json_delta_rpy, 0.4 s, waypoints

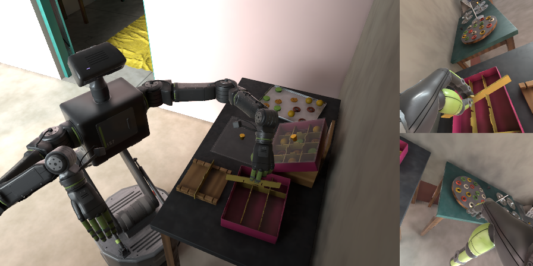R 424 -250 238, 0 0 -100, 100 0 0, 96, tips 15 -12 123, 21 106 124, 4 106 125, -13 107 122, -28 104 102. L 596 258 161, 1 -9 -100, -66 75 -7, 0, tips 14 -40 124, 23 -53 125, 6 -54 125, -10 -43 55, -22 -42 51. Base. Camera 990 -346 1053, -54 48 -69, 67 74 -2

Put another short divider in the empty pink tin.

{"right": {"position": {"x": 0.1, "y": -0.2, "z": -0.1}}, "left": {"position": {"x": 24.2, "y": 9.5, "z": -50.7}, "rotation": {"roll": 0.2, "pitch": -0.3, "yaw": -14.8}, "thumb": {"thumb_x": 1.7, "thumb_y": -10.6, "thumb_z": -3.8}, "index": {"index_x": -1.3, "index_y": 6.5, "index_z": -2.6}, "middle": {"middle_x": -0.2, "middle_y": 4.3, "middle_z": -2.1}, "ring": {"ring_x": -0.2, "ring_y": -0.3, "ring_z": -0.2}, "little": {"little_x": 0.7, "little_y": 0.9, "little_z": 0.6}}}
